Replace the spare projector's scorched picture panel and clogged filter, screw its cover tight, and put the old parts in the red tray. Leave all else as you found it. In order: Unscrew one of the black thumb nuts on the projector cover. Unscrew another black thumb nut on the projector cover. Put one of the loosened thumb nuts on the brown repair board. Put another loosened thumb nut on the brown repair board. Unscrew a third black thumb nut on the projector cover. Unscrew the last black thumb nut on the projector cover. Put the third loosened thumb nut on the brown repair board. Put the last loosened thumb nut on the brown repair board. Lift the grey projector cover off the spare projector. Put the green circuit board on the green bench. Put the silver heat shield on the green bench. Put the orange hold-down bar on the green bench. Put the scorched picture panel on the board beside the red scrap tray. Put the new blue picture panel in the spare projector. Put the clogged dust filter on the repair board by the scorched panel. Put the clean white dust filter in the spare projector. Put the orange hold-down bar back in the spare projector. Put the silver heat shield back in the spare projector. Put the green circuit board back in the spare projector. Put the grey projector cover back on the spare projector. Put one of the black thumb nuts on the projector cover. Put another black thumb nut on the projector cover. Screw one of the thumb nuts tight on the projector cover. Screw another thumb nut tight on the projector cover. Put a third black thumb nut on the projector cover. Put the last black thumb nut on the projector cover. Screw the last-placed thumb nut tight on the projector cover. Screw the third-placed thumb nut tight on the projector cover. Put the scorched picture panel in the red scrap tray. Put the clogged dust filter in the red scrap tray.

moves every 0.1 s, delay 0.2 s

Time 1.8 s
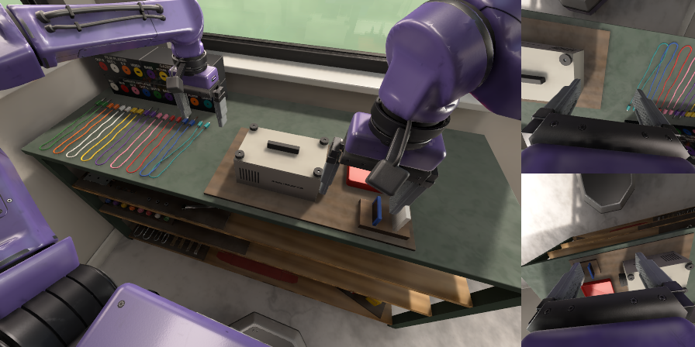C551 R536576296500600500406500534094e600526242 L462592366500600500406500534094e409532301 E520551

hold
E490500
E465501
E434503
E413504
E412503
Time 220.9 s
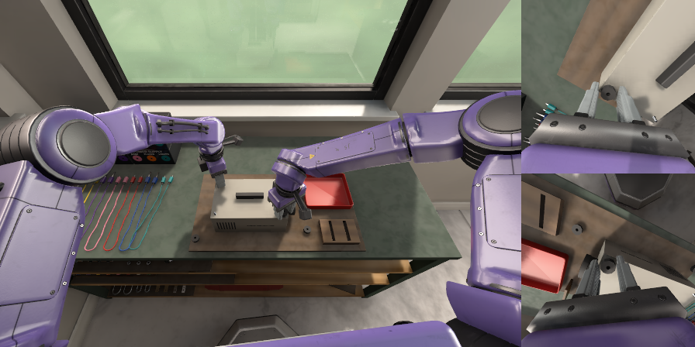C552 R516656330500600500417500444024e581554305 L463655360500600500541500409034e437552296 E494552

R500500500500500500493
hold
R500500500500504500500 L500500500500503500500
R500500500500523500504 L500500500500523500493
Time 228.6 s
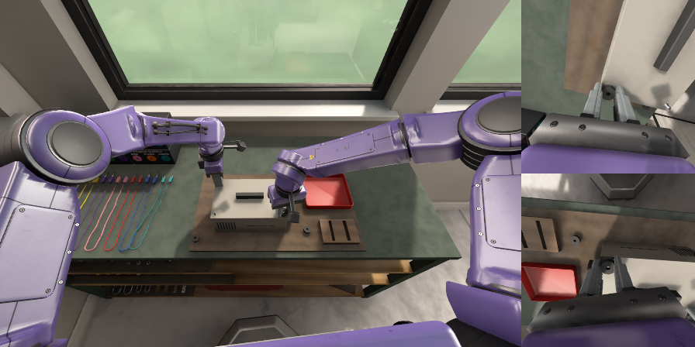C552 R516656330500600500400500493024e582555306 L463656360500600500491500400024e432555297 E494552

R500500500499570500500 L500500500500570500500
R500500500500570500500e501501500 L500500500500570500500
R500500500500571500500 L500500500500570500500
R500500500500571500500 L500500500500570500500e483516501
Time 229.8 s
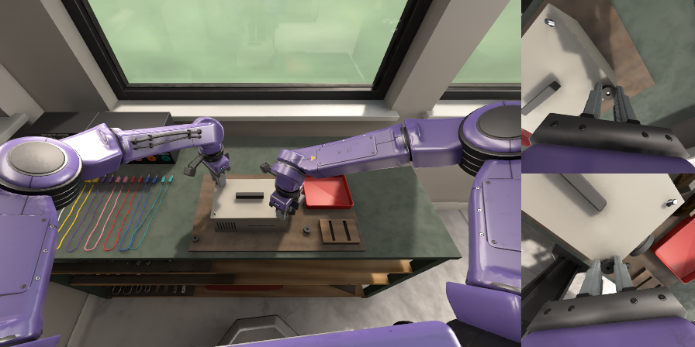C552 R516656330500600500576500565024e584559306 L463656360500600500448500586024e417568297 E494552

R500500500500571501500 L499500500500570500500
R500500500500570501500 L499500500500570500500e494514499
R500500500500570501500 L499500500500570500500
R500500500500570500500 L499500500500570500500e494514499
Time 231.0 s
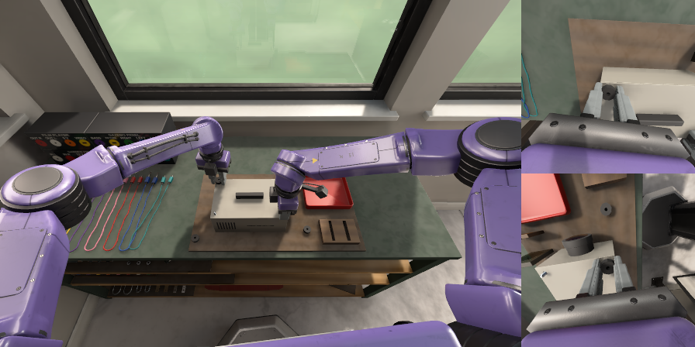C552 R516656330500600500492500400024e588565306 L463656360500600500597500476024e412581296 E494552

hold
hold
hold
hold
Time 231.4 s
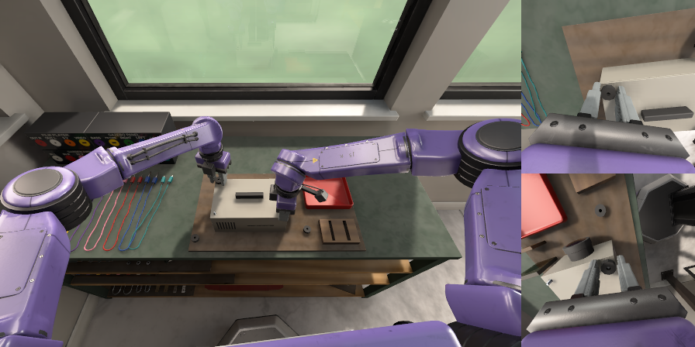C552 R516656330500600500487500401034e588565306 L462655360500600500596500471034e411582296 E494552

R500500499500488500500 L502500499500488500500
R500499499500466500500 L502500499500466500500
R500499500500445500500 L501500500500445500500e502491501
R500499500500434500500 L500500500500434500500
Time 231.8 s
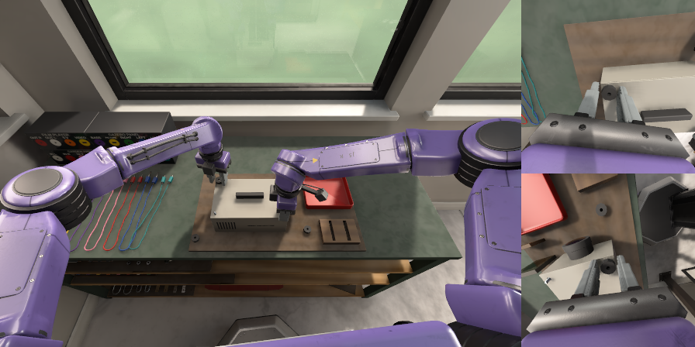C552 R516656330500600500501500400034e588565306 L463656360500600500599500485034e412581296 E494552

R500500500500431500500 L499500500500430500500
R500500500500430500500 L500500500500430500500e503488502
R500500500500429500500 L500500500500430500500
R500500500500429500500 L500500499500430500500
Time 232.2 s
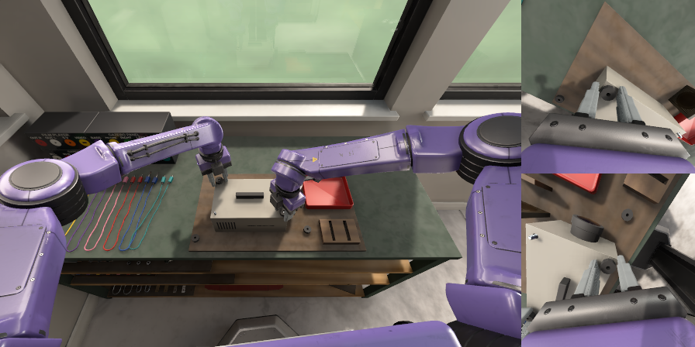C552 R516656330500600500572500431034e587562306 L463656360500600500579499561034e413577296 E494552

R500500500500430500500 L500500500500430500500e505488501
R500500500500430500500 L500499500500430500500
R500500500500430500500 L500499500499429500500
R500499500500430500500 L500499500499429500500e508487501
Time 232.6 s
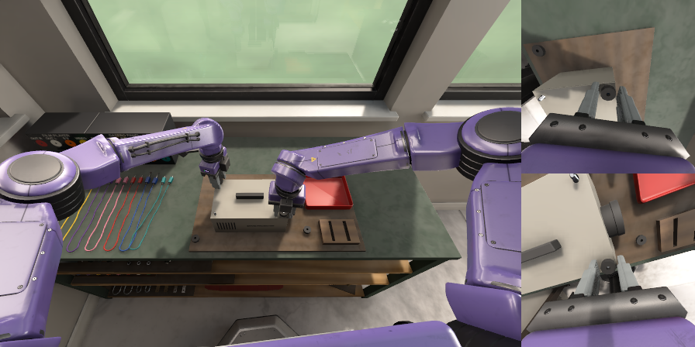C552 R516656330500600500600500507034e585560306 L463656360500600501509499600034e415573297 E494552

R500499500500430500500 L500499500500430500500
R500500499500430500500 L499500500500430500500
R500500500500429500500 L500500500500430500500e508486499
R500500500500429500500 L500500500500430500500
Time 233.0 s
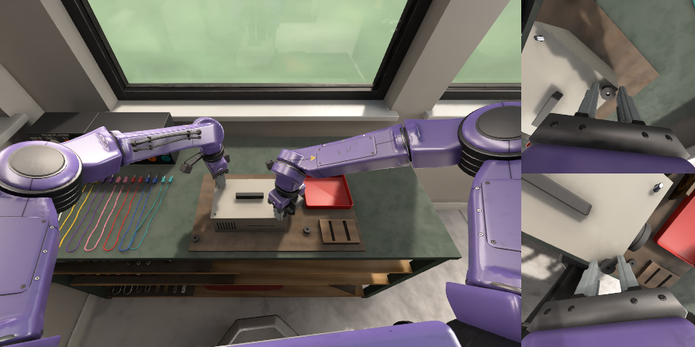C552 R516656330500600500562500579034e584558306 L463656360500600500431500573034e418567297 E494552

R500500500500430500500 L500500500500430500500
R500500500500430500500 L500499500500430500500e512486500
R500500500500430500500 L500499500500429500500
R500499500500429500500 L500500499500430500500
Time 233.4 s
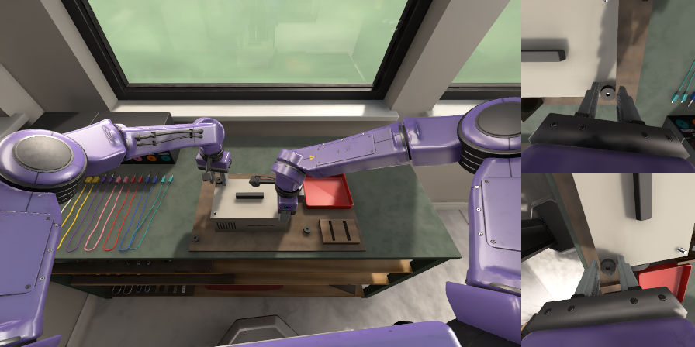C552 R516656330500600500483500598034e583556306 L463656360500600500400500498034e422562297 E494552

R500499500500429500500 L500500500500430500500e515487499
R500500499500430500500 L500500500500430500500
R500500499500430500500 L500499500500430500500
R500500500500430500500 L500499500500430500500e517488498
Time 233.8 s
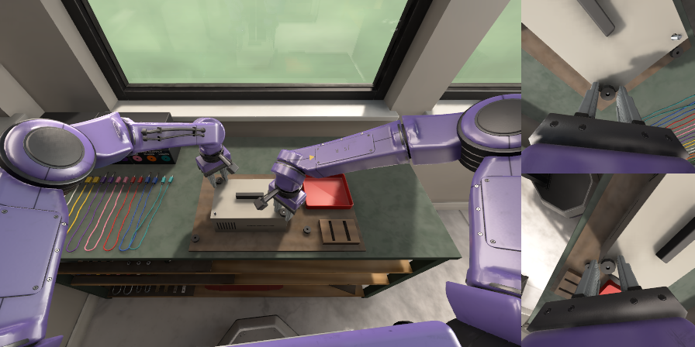C552 R516656330500600500415500553034e582555306 L463656360500600500435500424034e427558297 E494552

R500500500500430500500 L500499500500430500500
R500500500500430500500 L500500500500430500500
R500500500500442500500 L500500500500442500500
R500500500500464500500 L500500500501464500500
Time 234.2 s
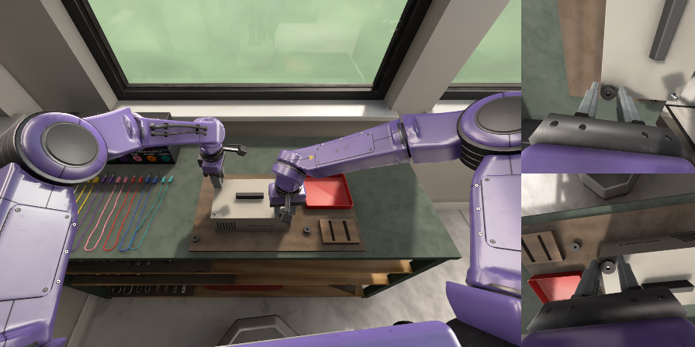C552 R516656330500600500404500472034e581554306 L463656360500600499513499401034e434554297 E494552

hold
hold
hold
hold
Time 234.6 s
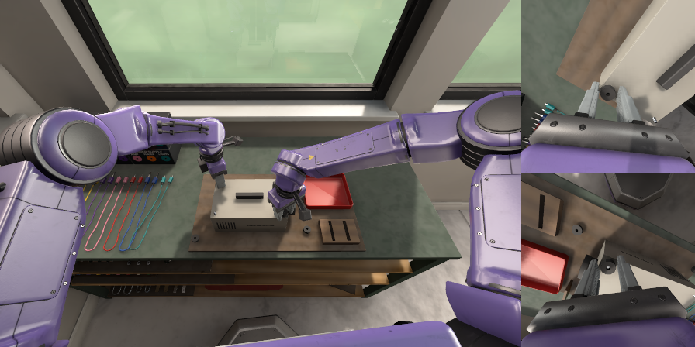C552 R516656330500600500417500444034e581554306 L463656360500600500543500410034e437553296 E494552

R500500500500500500484 L500499500500501500484
hold
hold
hold
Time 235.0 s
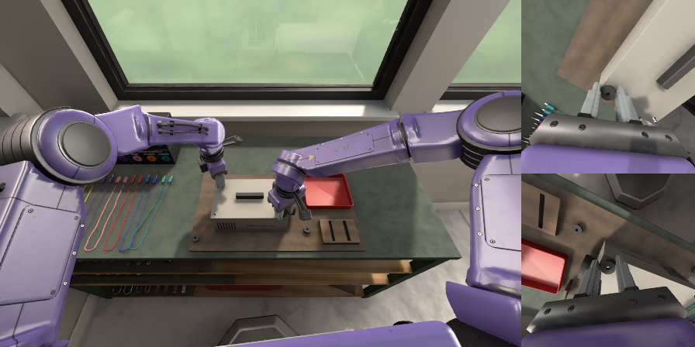C552 R516656330500600500417500444025e581554305 L463656360500600500543500409024e437553296 E494552

R500499500500509500500 L500500500500512500500e493504501
R500499500500526500491 L500500500500534500492
R500500500500541500500 L500500500500554500500
R500500500500550500500 L500500500500565500500
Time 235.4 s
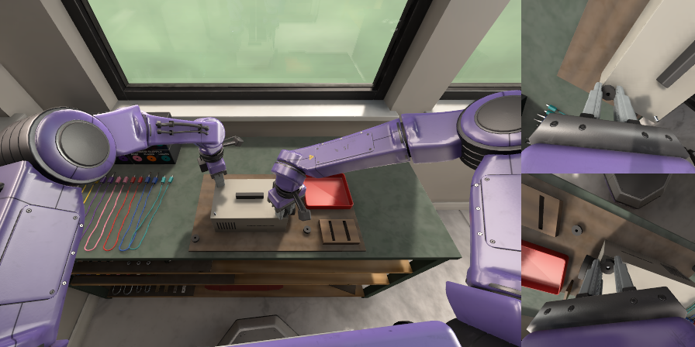C552 R516656330500600500412500453024e581554305 L463656360500600500529500404024e435553296 E494552

R500500500500552500500 L500500500499568500500e479513502
R500500499500553500500 L500500500499569500500
R500500499500553500500 L500500500499569500500
R500500499499553500500 L500500500500569500500
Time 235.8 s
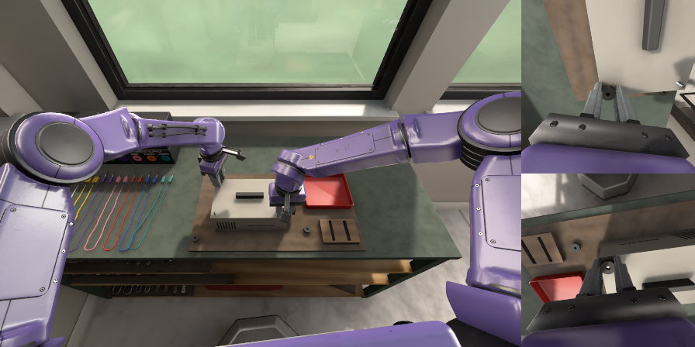C552 R516656330500600500401500511024e582555306 L463656360500600500453500412024e428557297 E494552

R500500499499552500500 L500500500500569500500e483515501
R500500499499552500500 L500500500500569500500
R500500500500552500500e500500500 L500500499500569500500
R500500500500553500500 L500500499500569500500
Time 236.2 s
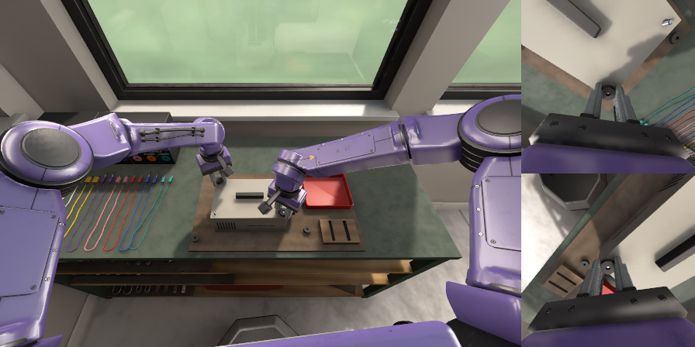C552 R516656330500600500426500567024e583556306 L463656360500600500403500475024e423561297 E494552

R500500500500553500500 L500500500500569500500e488515500
R500500500500553500500 L500500500500570500500
R500500500500553500500 L500500500500570500500
R500500500500552500500 L499500500500569500500e489516499
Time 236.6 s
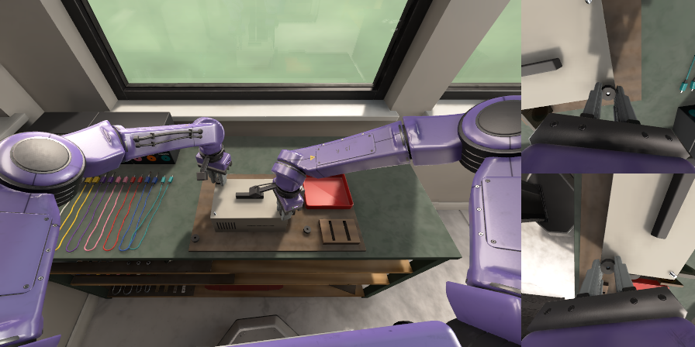C552 R516656330500600500480500598024e583556306 L463656360500600500416500554024e419566297 E494552

R500500500500552500500 L499500500500569500500
R500500500500552500500 L499500500500569500500
R500500500500553500500 L499500500500569500500e492513498
R500500500500553500500 L499500500500569500500
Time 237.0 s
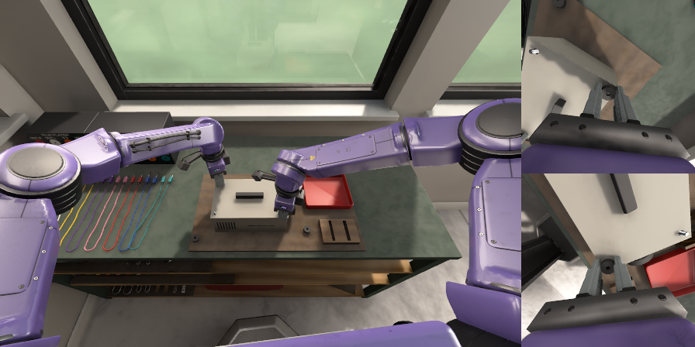C552 R516656330500600500541500591024e584557306 L463656360500600500483500598024e415571297 E494552

R500500500500553501500 L499500500500569500500e493516499
R500500500500553501500 L499500500500569500500
R500500500500547501500 L499500500500562500500
R500500500500536500500 L499500500500548500500
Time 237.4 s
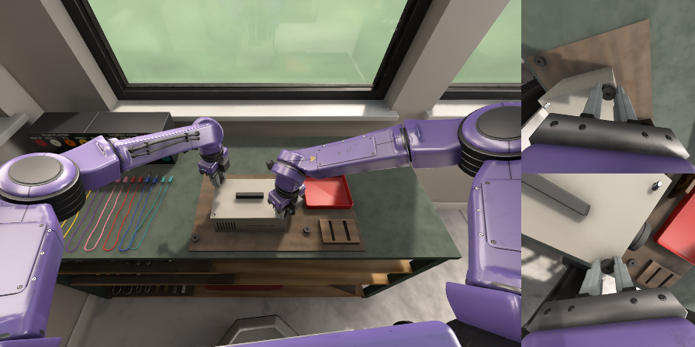C552 R516657330500600500587500550024e584559306 L463656360500600500560500580024e413576296 E494552

R500500500500527500500 L499500500500535500500e498506499
R500500500500522500500 L499500500501528500500
R500500500500521500500 L499500500501526500500
R500500500500520500500 L499500500501526500500
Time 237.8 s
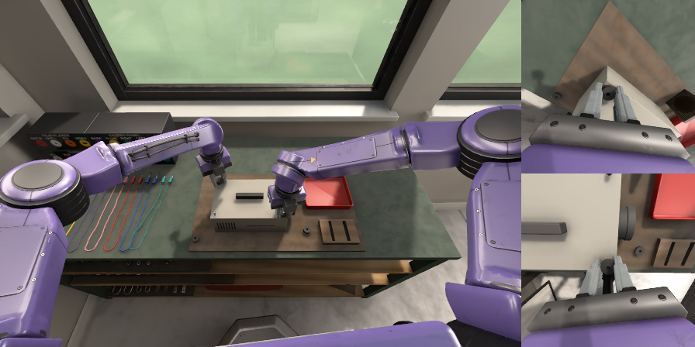C552 R516657330500600500599500514024e585560306 L463656360500600500591500541024e413579296 E494552

R500500500500521500500 L499500500500526500500e498506499
R500500500500521500500 L499500500500526500500
R500500500500521500500 L499500500500521500500
R500500500500521500500 L499500500500513500500
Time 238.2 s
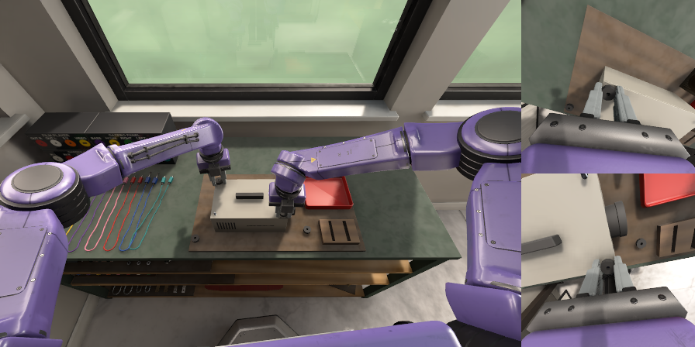C552 R516656330500600501600500490024e585561306 L463656360500600500599500513024e412580296 E494552

R500500500500517500500
R500500500500511500500
hold
hold
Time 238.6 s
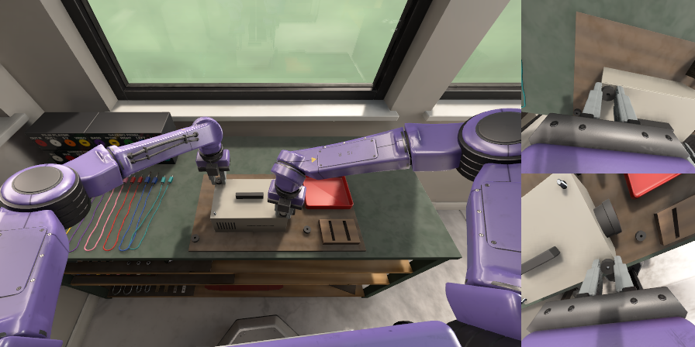C552 R516656330500600500596500471024e586561306 L463656360501600500600499502025e412580296 E494552

hold
hold
L500500500500500500500
hold
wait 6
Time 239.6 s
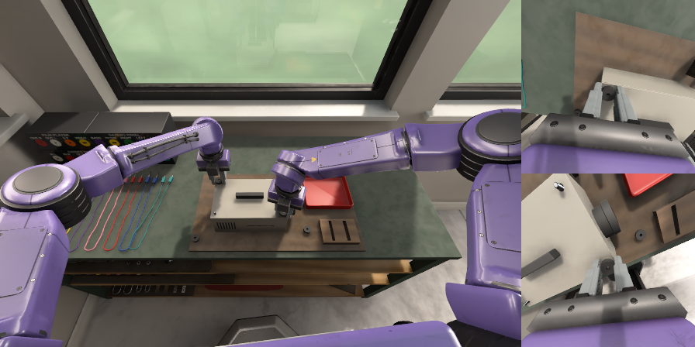C552 R516656330500600501595500470024e586561306 L463656360501600500600499502025e412580296 E494552

R500500500500501500514 L500500500500500500513
hold
hold
hold
R500499500500495500500 L500500499500496500500
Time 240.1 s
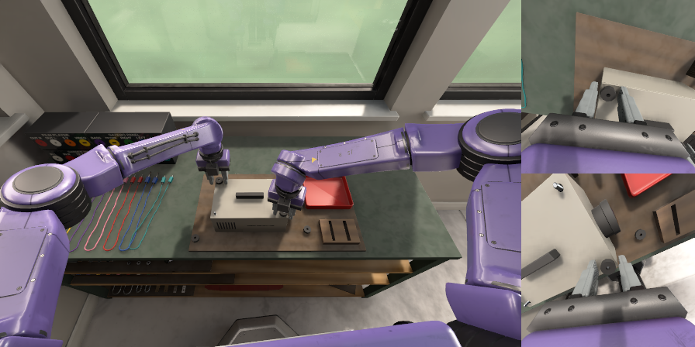C552 R516656330500600501595500469038e586561306 L463656360501600500600499502038e412580296 E494552

R500499499500477500500 L500500499500477500500
R500499499500457500500 L500499499500457500500e501493501
R500500499500444500500 L500499499500442500500
R500500500500439500500 L500499499500437500500
R500500500500437500500 L500500499500436500500e503489501
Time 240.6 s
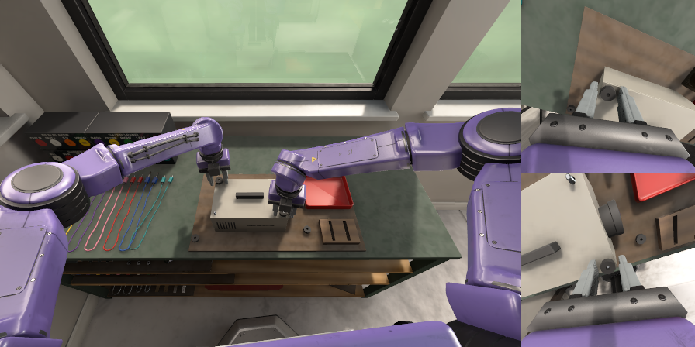C552 R516656329500600500600500500038e585560306 L463656360501600500595499532038e412578296 E494552

R500500500500437500500 L500500500500435500500
R500500500500437500500 L500500500499435500500
R500500500500437500500 L499500500499435500500
R500500500500437500500 L500499500500435500500e506488501
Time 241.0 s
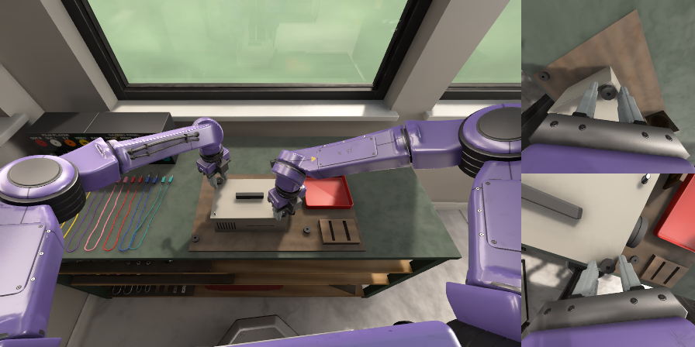C552 R516657329500600500574500567038e584559306 L463657360500600501546499589038e414574297 E494552

R500500500500437500500 L500498500500440500500
R500500500500437500500 L500496500500457500500
R500498500500441500500 L500492500500474500500
R500496500500457500500 L499483498500484500500
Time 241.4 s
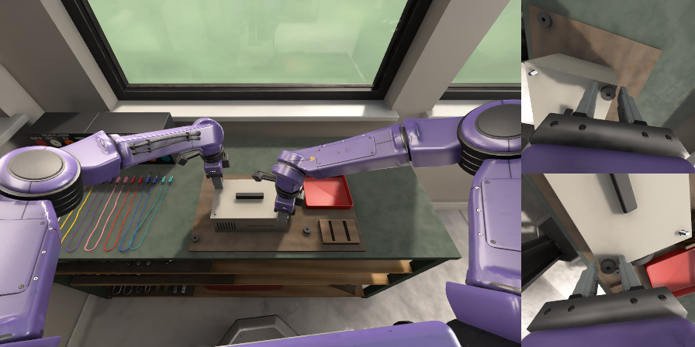C552 R516656329500600500508500600038e583557306 L463656360500600500474500596038e416570297 E494552

R500491500500474500500 L498477495500485500500
R501483499500484500500 L494479488500482500500
R503477499500485500500 L491487480500479500500e483482491
R507480499500482500500 L487494471500478500500
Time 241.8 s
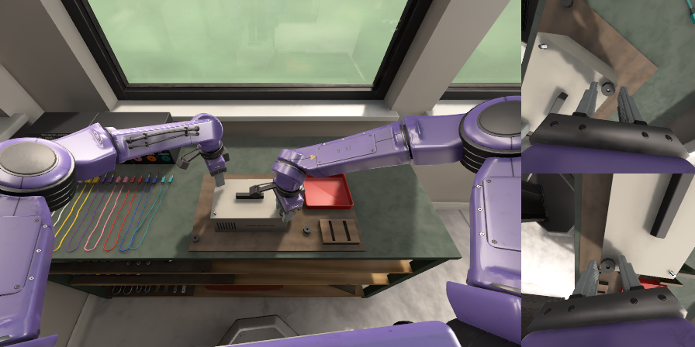C552 R516655329500600500460500592038e583555305 L462650359500600501452500588038e414564296 E494552

R512486499500480500500 L484498466499478500500
R515494498500479500500 L482500462499479500500
R517498498500479500500 L482501461499479500500
R519500498500478500500 L482501460500478500500e475483480
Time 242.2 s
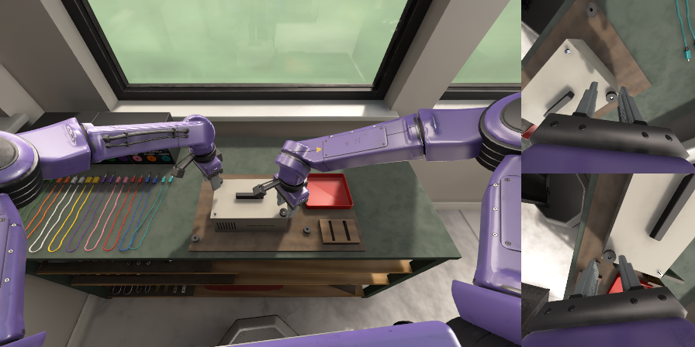C552 R519648329500600500442500581038e588552302 L458648349500600501431499573038e407557291 E494552

R521501497500478499500 L482501460500478500500
R521501497500478499500 L482501461499478500500
R520501497500478500500 L483501463499478500500
R519502498500478500500 L486502469499478500500
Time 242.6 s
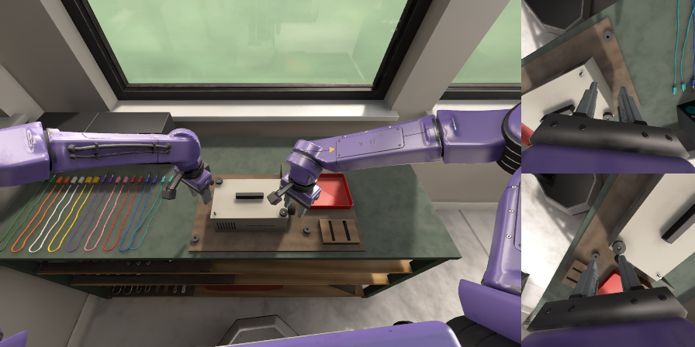C552 R525648329500600500422500563038e593551299 L451648336500600501415499552038e398551284 E494552

R518503499500478500500 L488506474500478500500e488493487
R517506499500478499500 L489518475499479500500
R515509499500478500500 L488531476499479500500
R515517499500479500500 L491542482499480500500
